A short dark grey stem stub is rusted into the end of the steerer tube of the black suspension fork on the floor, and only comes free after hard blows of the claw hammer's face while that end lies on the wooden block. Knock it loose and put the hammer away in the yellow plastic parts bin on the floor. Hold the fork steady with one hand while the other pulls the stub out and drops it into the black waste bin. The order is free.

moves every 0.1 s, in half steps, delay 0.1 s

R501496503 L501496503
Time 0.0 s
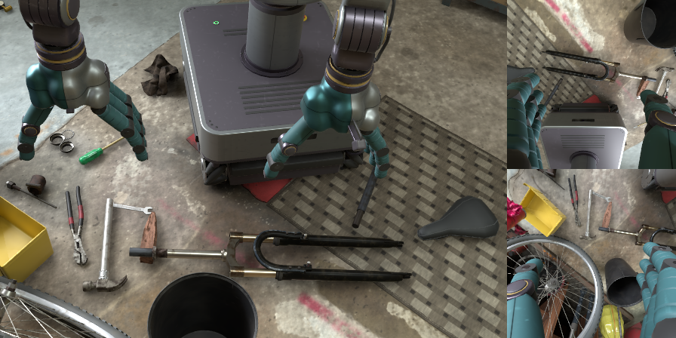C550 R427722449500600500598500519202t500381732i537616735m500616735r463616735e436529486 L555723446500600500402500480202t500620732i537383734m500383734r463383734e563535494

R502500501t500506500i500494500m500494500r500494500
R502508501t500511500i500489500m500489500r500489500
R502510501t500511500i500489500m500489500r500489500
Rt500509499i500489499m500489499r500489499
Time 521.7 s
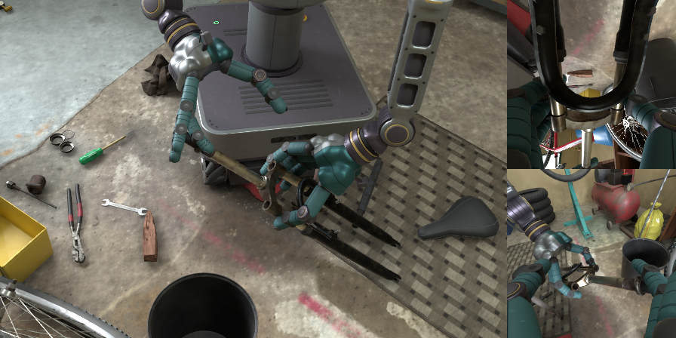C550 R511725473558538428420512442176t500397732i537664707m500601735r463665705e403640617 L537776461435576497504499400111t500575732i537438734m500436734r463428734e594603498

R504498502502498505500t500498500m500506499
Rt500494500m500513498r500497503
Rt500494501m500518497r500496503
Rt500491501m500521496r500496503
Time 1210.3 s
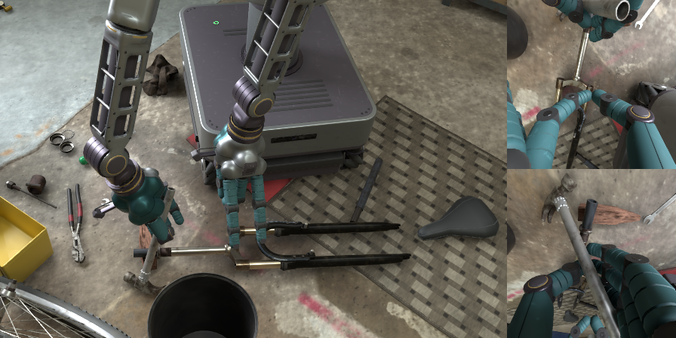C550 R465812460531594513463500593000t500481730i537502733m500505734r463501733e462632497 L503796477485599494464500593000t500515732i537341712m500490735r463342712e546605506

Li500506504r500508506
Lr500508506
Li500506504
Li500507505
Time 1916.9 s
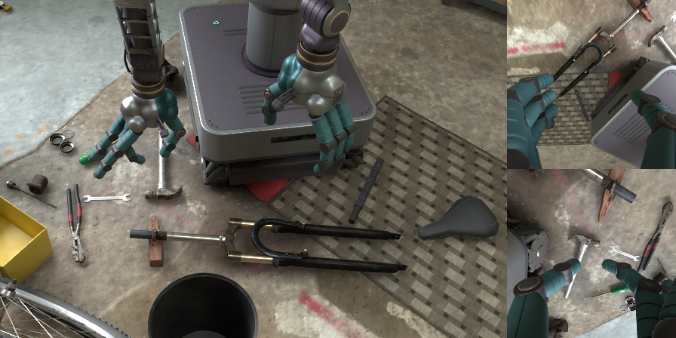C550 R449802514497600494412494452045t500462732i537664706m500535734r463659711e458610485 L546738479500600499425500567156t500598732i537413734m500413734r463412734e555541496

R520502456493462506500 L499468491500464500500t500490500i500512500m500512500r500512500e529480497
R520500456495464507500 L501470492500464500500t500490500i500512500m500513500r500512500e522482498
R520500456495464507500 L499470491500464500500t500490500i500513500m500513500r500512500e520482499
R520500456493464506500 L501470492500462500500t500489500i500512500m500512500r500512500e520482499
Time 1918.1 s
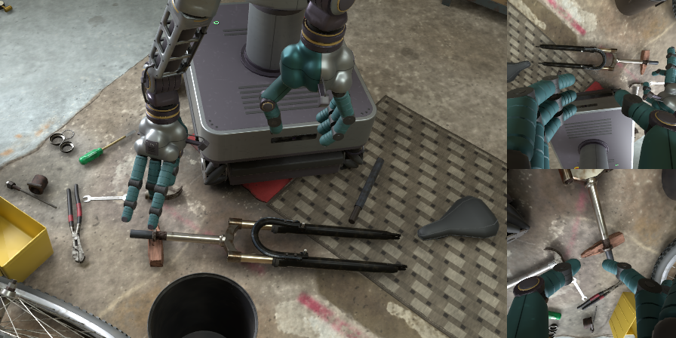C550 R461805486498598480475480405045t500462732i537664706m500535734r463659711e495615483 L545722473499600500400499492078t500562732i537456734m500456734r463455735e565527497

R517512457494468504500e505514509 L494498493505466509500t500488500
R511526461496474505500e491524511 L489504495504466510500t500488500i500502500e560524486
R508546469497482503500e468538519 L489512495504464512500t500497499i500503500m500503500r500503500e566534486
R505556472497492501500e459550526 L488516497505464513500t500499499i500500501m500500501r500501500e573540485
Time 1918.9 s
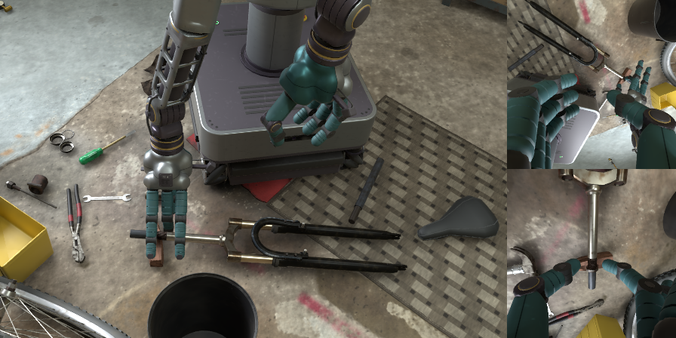C550 R465821473500597477502477403045t500462732i537664706m500535734r463659711e489627490 L540727471486599504418491444058t500546731i537459735m500459735r463461734e586536493

R500510496496500500500e488518513 L486522498505466515500t500500501i500499500m500499500r500498500e569552496
Re495508507 L487524501505466515500
L487524499505464515500
L485524500504464517500
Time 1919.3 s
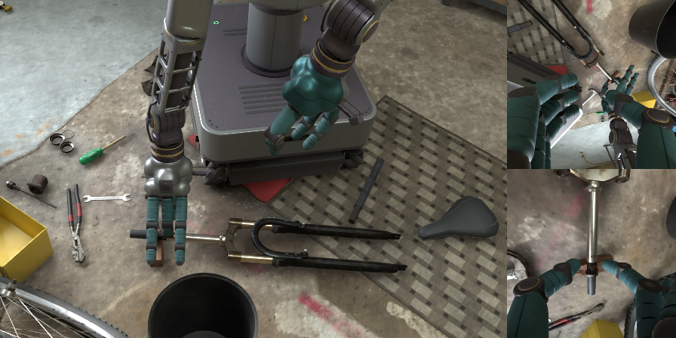C550 R465825471500597476502476403045t500462732i537664706m500535734r463659711e486631492 L537732470476597503435486425056t500544732i537460734m500460734r463459734e597545492

L487524501505466515500
L487524501505466515500
L486522498505466515500
L487524501505464515500
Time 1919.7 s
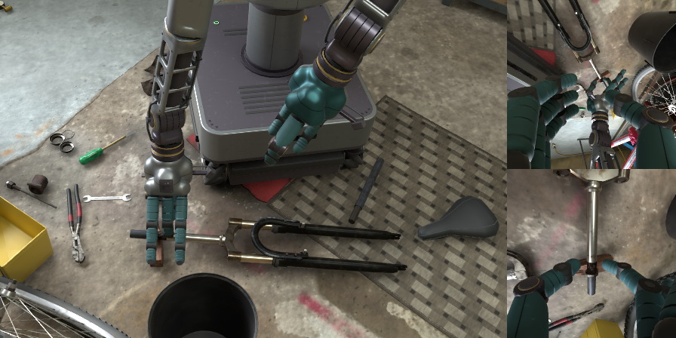C550 R465825471500597475502475403045t500462732i537664706m500535734r463659711e486631493 L533737470466594500458484411056t500544732i537459735m500460734r463459734e605554492

L485524500505464515500
L484524502505466515500
L486524503505468515500
L488522502504468512500e523548507
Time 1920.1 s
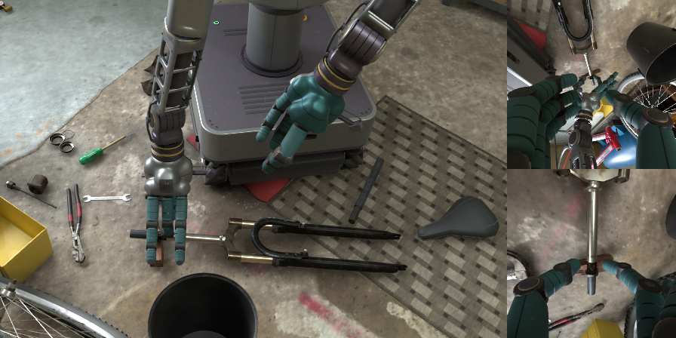C550 R465825471500597475502475403045t500462732i537664706m500535734r463659711e486631493 L529743469457590494483486402056t500544732i537459735m500460734r463459734e612563493

L487518501504472512500e515540506
L487514501503476510500e507532505
L492510503501482507500e505528504
L495506502500488504500e506520502
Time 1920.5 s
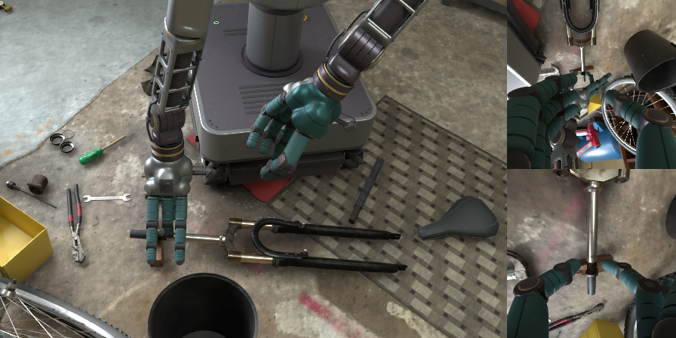C550 R465825471500597475502475403045t500462732i537664706m500535734r463659711e486631493 L527747469452587488504489401056t500544732i537459735m500460734r463459734e615571494

L499502502499494502500
hold
hold
L502498501
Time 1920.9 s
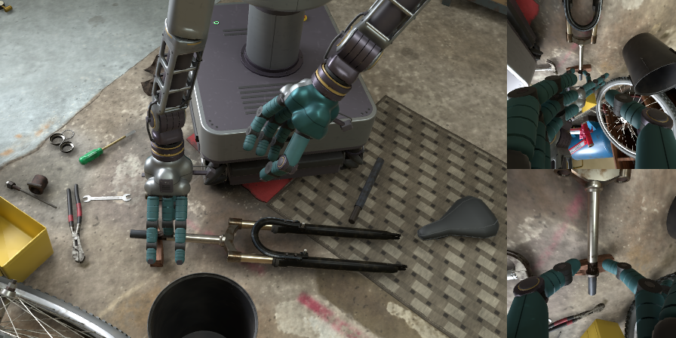C550 R465825472500597475502475403045t500462732i537664706m500535734r463659711e486631492 L526748469451586485511489401056t500544732i537459735m500460734r463459734e615572494

Rt500501500r500505496
R498508495m500499500
R496526488500502500500t500505499i500496504m500494499r500502498
R496540483t500502500i500501500m500498500r500502498
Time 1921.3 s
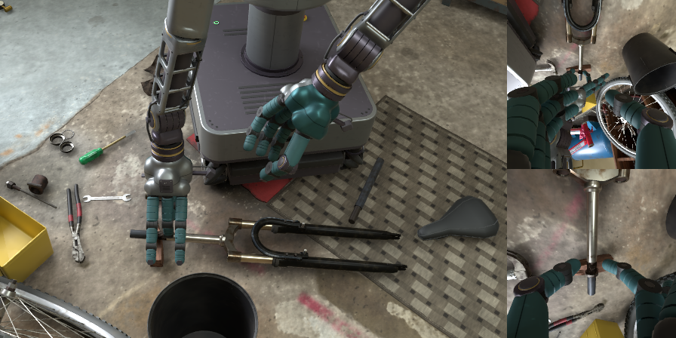C550 R465825471500597475502475403044t500463732i537664706m500535734r463663708e485632492 L526748469451586485511489401056t500544732i537459735m500460734r463459734e615573494

R498542484500502500500t500503499i500499501m500496499r500499500e468546545
R499534487t500500501i500502498m500501501r500502498e461540542
R500524494r500501499e454530538
R500512496e465520522
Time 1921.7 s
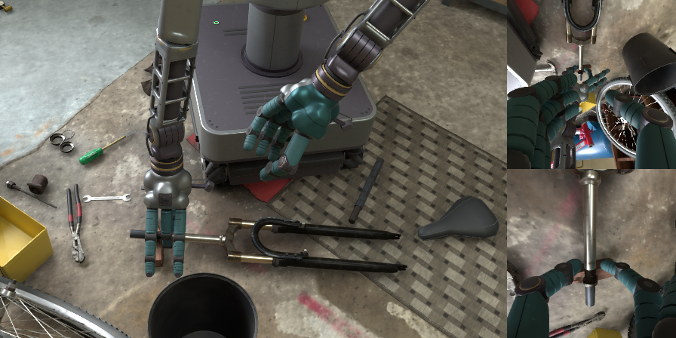C550 R465834468500597477501477403038t500465731i537663708m500531734r463663708e478640500 L526748469451586485511489401056t500544732i537459735m500460734r463459734e615572494

R498500499e482510512
Re494504504
hold
hold
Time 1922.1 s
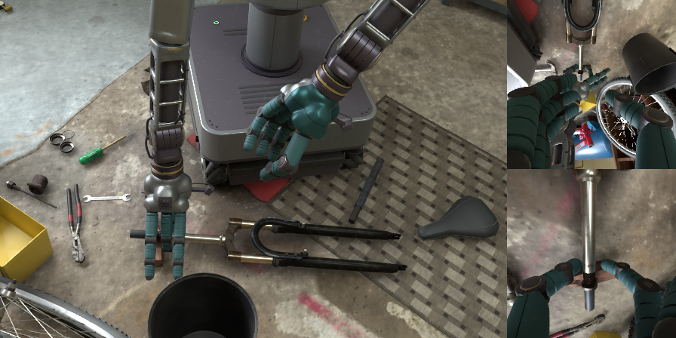C550 R464836467500597476501476403040t500465732i537664706m500533735r463664706e474642502 L526748469451586485510489401056t500544732i537459735m500460734r463459734e615573494

Rt500505500m500496500
Rt500507500m500494500
hold
Rt500507500m500494500
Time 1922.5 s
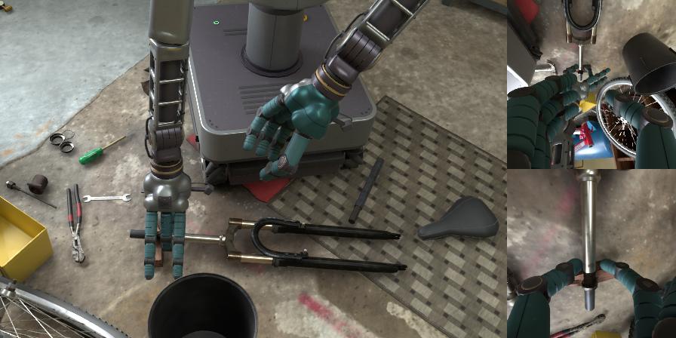C550 R464836467500597476501476403034t500468732i537664706m500530735r463664706e474642502 L526748469451586485510489401056t500544732i537459735m500460734r463459734e615573494

Rt500501499m500494500
Rm500494500
Rm500494500
Rm500494500
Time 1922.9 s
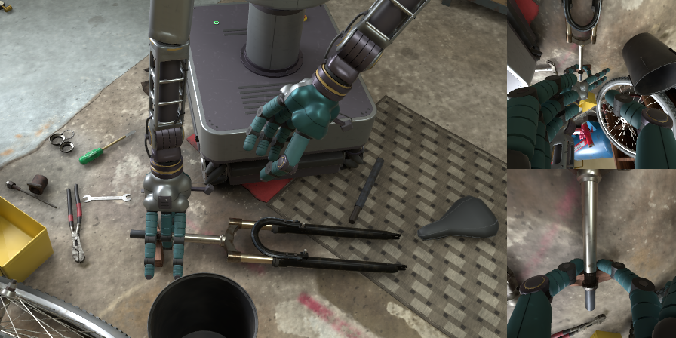C550 R464836467500597476501476403025t500470732i537664706m500523735r463664706e474642502 L526748469451586485510489401056t500544732i537459735m500460734r463459734e615573494

Rm500494500
Rm500499500
Rt500506498i500497503m500492496r500497502
Rt500514495i500491508m500482491r500490508
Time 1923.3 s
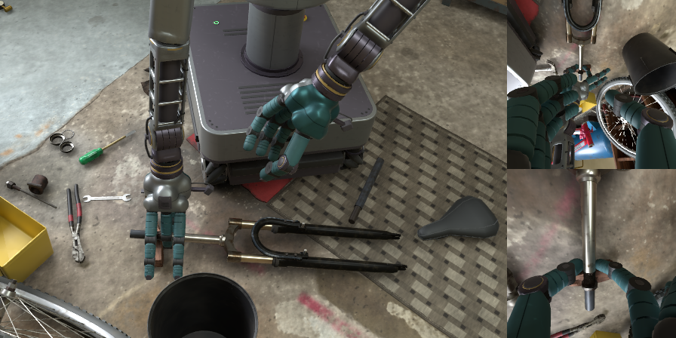C550 R464836467500597476501476403021t500469732i537664706m500519735r463664706e474642502 L526748469451586485510489401056t500544732i537459735m500460734r463459734e615573494

Rt500520492i500490508m500472486r500490508
Ri500490508r500490508
Rt500519493i500490508r500490507
Ri500490507r500490507
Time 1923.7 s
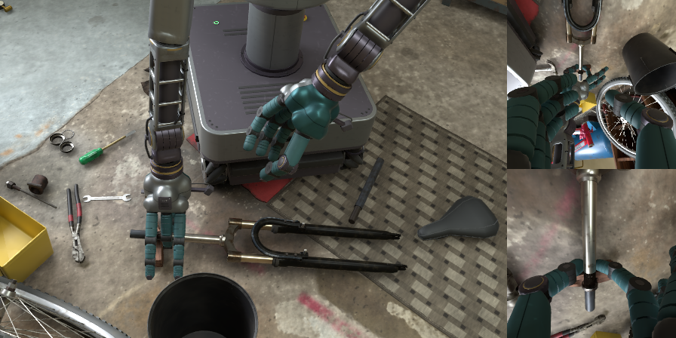C550 R464837467500597476501476403017t500472731i537654715m500517734r463653715e474642503 L526749469451586485510489401056t500544732i537459735m500460734r463459734e615573494

Ri500489507r500489507
Ri500489507r500489507
Ri500489506r500489506
Ri500489506r500489506
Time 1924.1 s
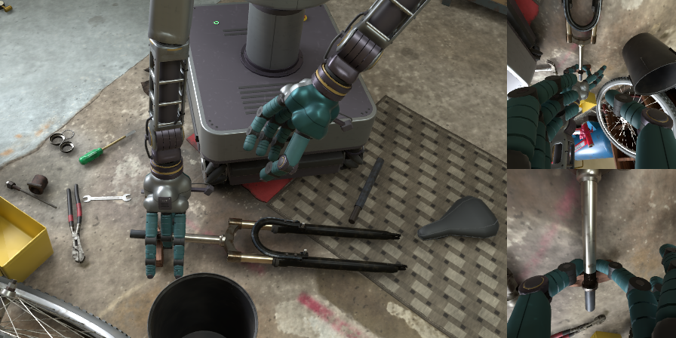C550 R464837467500597476501476403017t500472731i537641724m500517734r463640724e474642503 L526748469451586485510489401056t500544732i537459735m500460734r463459734e615573494

Ri500490505r500489506
Ri500490505r500492505
R502490501i500492504r500492504
hold
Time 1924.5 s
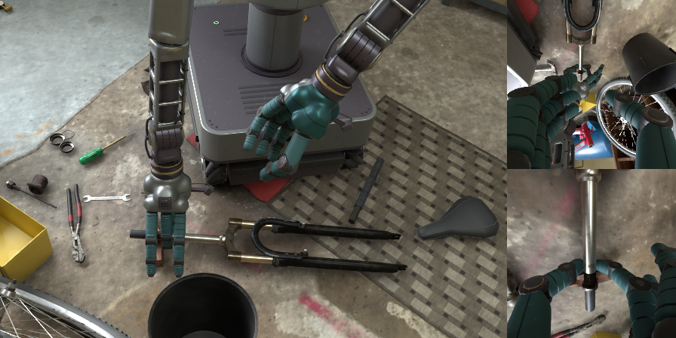C550 R464837467500597476501476403017t500472731i537628731m500517734r463628731e474642503 L526748469451586485510489401056t500544732i537459735m500460734r463459734e615573494

hold
R500488500
R500484500
R502478501
R502468501
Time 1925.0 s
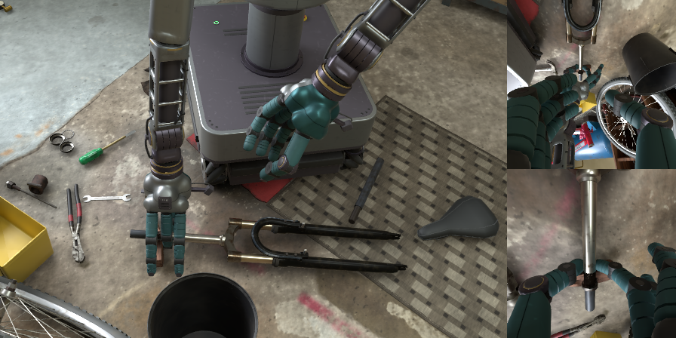C550 R464836467500597476501476403017t500472731i537625732m500517734r463624732e474642502 L526749469451586485510489401056t500544732i537459735m500460734r463459734e615573494

R503452499
R504436495502498501500
R507414494502496501500
R509406493504496502500
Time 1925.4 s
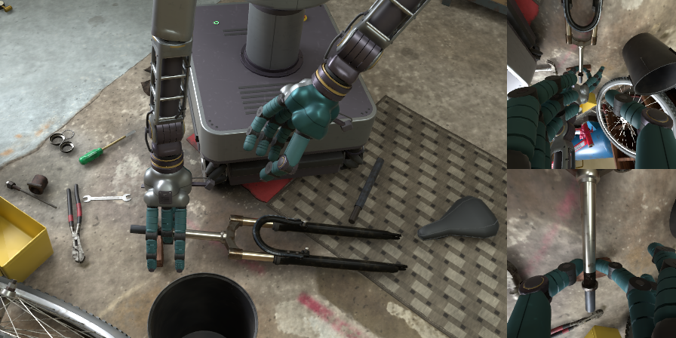C550 R465830467500597476501476403017t500472731i537625732m500517734r463624732e477635496 L526749469451586485510489401056t500544732i537459735m500460734r463459734e615573494

R510406491504496500500
R510414491504496500500
R512414492504496500500
R516414493504496500500
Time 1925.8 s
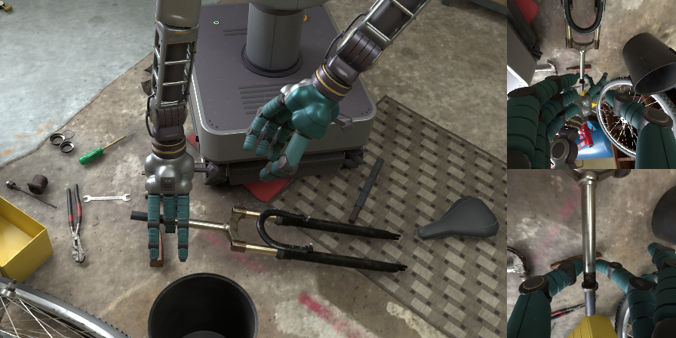C550 R467813466500597477504477403017t500472731i537624732m500517734r463624732e482618485 L526749469451586486510489401056t500544732i537459735m500460734r463459734e615573494

R517414490504496500500
R519414490505496498500
R521414491505496498500
R521416491504496500500
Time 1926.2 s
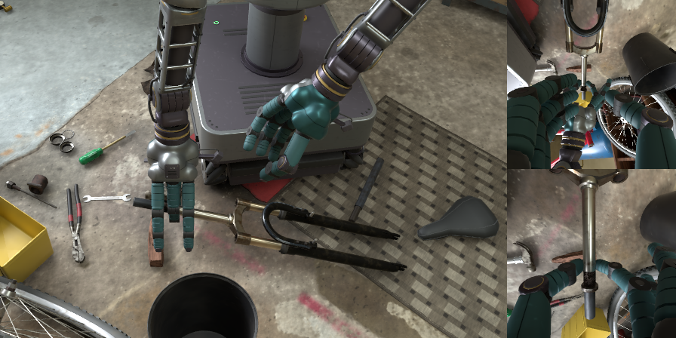C550 R470798464500598479507479403017t500472731i537624732m500517734r463624732e485603478 L526749469451586486510489401056t500544732i537459735m500460734r463459734e615573494

R525418493504496500500
R525416493504498500500
R526416494504498500500
R529416492504496500500
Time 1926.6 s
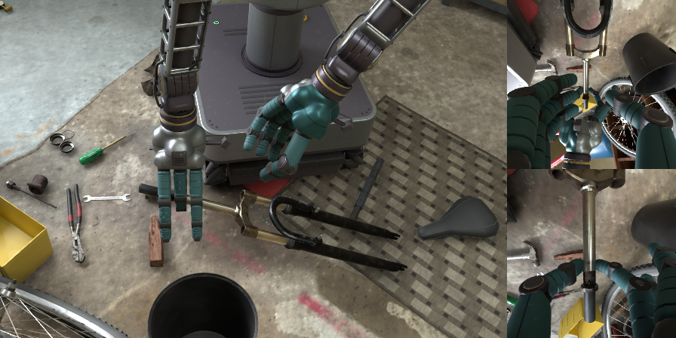C550 R475783463500598481509481402017t500472731i537624732m500517734r463624732e489588473 L526749469451586486510489401056t500544732i537459735m500460734r463459734e615573494

R531418493
R531420493504498500500
R530426495504498500500
R528432496504498500500
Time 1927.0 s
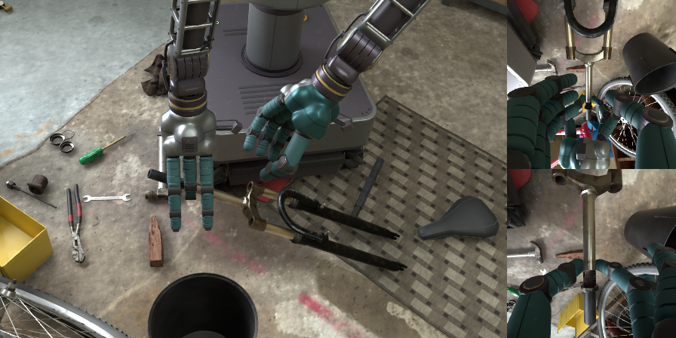C550 R481769462500598482511482402017t500472731i537624732m500517734r463624732e495573471 L526749469451586486510489401056t500544732i537459735m500460734r463459734e615573494

R523444496e503462499
R516458498503498499500e498472499
R507472499e494488500
Re489500500
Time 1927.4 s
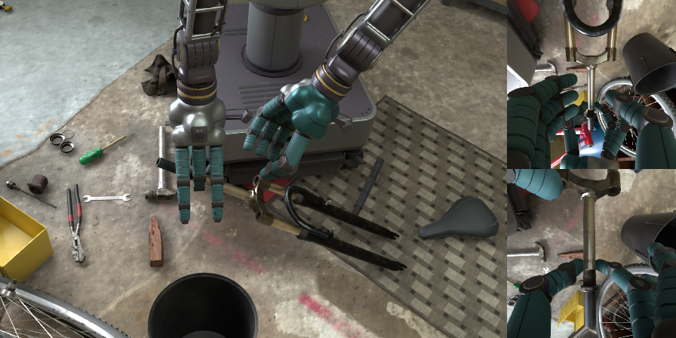C550 R486759461500599484512484402017t500472731i537624732m500517734r463624732e498563471 L526748469451586485510489401056t500544732i537459735m500460734r463459734e615573494

hold
hold
hold
L486514498500500504500t500499500
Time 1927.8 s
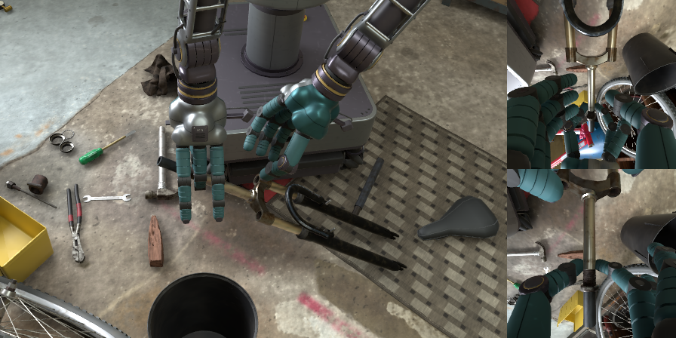C550 R486759461501599485512485402017t500472731i537624732m500517734r463624732e498562471 L526749469451586485510489401056t500544732i537459735m500460734r463459734e615572494

L472534495500502506500t500496499i500502500m500502500r500502500
R501488503 L455556493499502508500t500497500
L447564487498502510500t500497500m500501500
L444570488498500510500t500493498i500504499m500503499r500503499
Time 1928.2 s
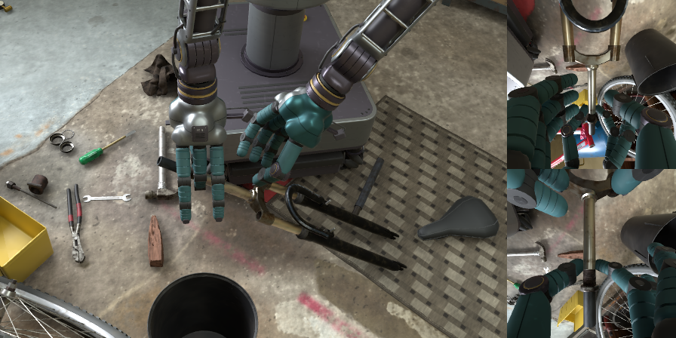C550 R486759461501599485512485402017t500472731i537624732m500517734r463624732e498562471 L521755468448585487509490401052t500542732i537461735m500461734r463460734e617583496

L451568488496500509500t500499500i500501500m500501500r500501500
L456558491t500501500r500501500
L464548492
L471536492
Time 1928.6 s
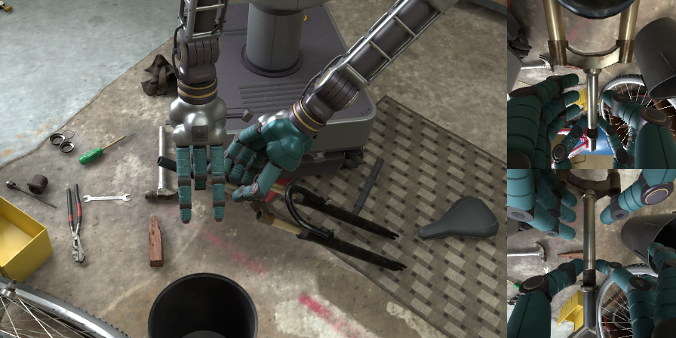C550 R486759461501599484512485402017t500472731i537624732m500517734r463624732e498562471 L510769465443582488508491401048t500539731i537463734m500462734r463462734e617607504

L478526495
L488512497
hold
hold
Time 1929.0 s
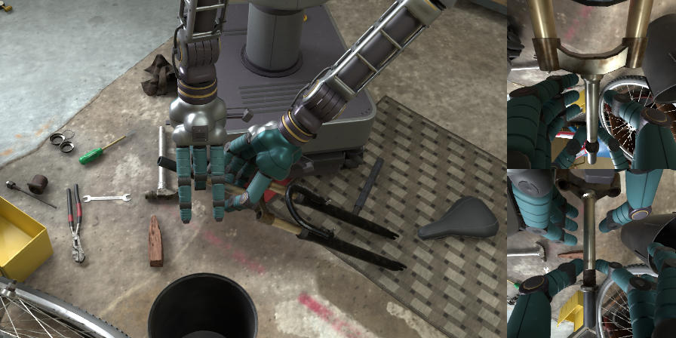C550 R486759461501599485512485402017t500472731i537624732m500517734r463624732e498562471 L505776464443581487509490401050t500540731i537462734m500462734r463462734e613615506

L501496503t500498500i500503500m500502500r500502500
Lt500496500i500505500m500504500r500504500
Lm500504500r500504500
Lt500496500i500505500m500504500r500504500
